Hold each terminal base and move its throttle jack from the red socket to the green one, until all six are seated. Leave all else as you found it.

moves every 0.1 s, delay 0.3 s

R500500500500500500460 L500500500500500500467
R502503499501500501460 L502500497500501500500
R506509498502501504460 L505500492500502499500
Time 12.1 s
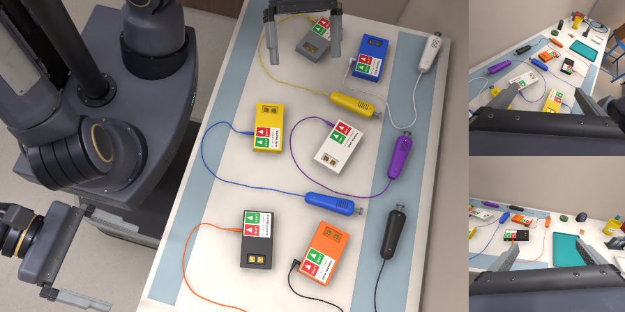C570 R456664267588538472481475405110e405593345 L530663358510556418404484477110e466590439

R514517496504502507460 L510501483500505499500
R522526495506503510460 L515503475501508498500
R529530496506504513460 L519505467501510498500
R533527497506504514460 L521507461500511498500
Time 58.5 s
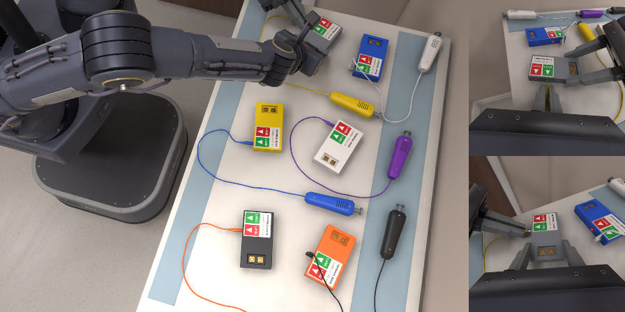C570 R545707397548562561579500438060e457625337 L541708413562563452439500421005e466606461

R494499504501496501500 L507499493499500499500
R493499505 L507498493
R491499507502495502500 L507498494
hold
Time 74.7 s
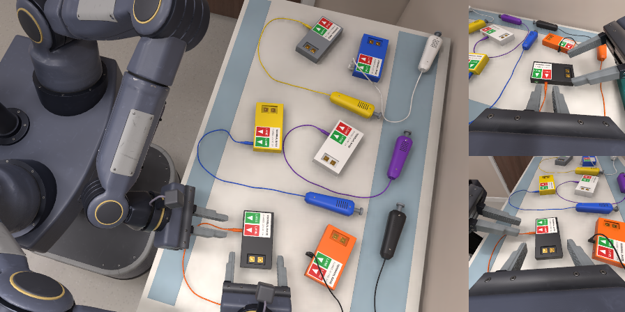C570 R508699275506562578600500492078e438625249 L493700289582557493492500400020e473627355

hold
hold
R500501503 L502502501
R500504504 L505504501
R500508505 L508508501
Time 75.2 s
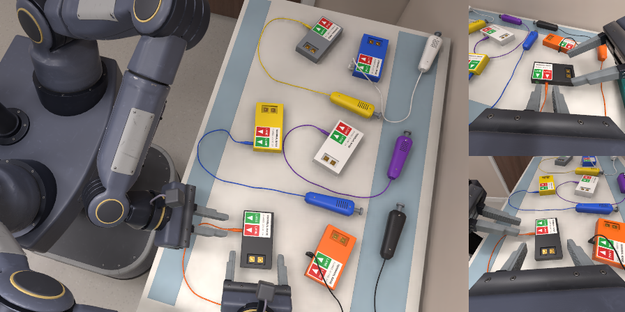C570 R508699276506562578600500492078e438625249 L493700290582558493492500400020e474627355

R500510506 L509510500
R500511505 L509511500
R500511504 L508510501
R499509503 L505508501
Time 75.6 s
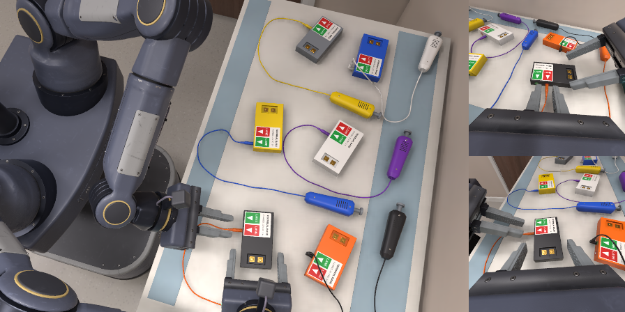C570 R508703277506562578600500492078e439627249 L497703290582558494492500400020e475629355

R499505503 L503505501
L502502501
R499500501
hold
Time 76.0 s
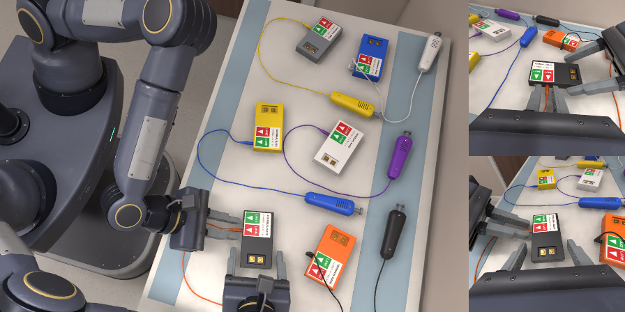C570 R508706278506562578600500492078e440628249 L499707289582558494492500400020e476631355

hold
R500499501499500499460 L499499501500500500480
R500499501499500499460
R499499501500500500460
R499499501500500500460
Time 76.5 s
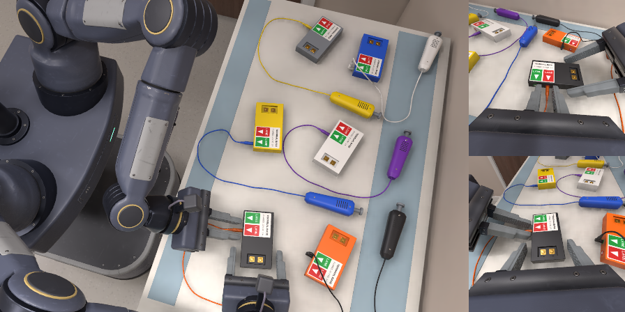C570 R508707278506562578600500492078e440628249 L500707289582558493492500400020e476632355

R499499501500500500460
R499499501500500500490
R500499501500500500490
R501499501500501500490 L498500500
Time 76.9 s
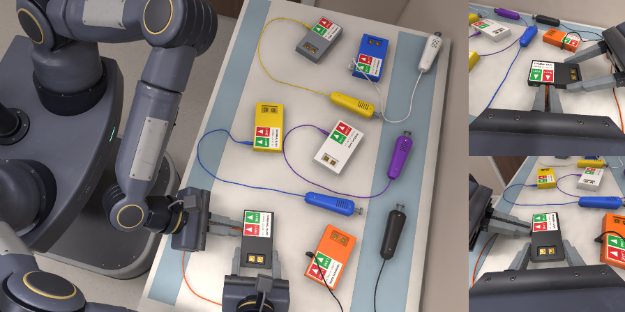C570 R508707278507562578600500492060e440628249 L500707289582558494492500400006e476632355

R502499501500502499500 L496500500
R502499501 L494500500
R503499501 L492500501
L491500501
R503499501500503499500 L491500501
R499499501500501500500 L493499501
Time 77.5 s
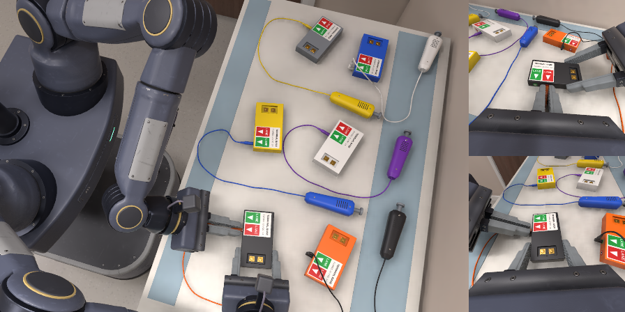C570 R508707278507562578600500492060e440628249 L499707289582557494493500400005e476632354

R496499501500498500500 L495499501
L496499504
R498499501 L498499508
L500499514
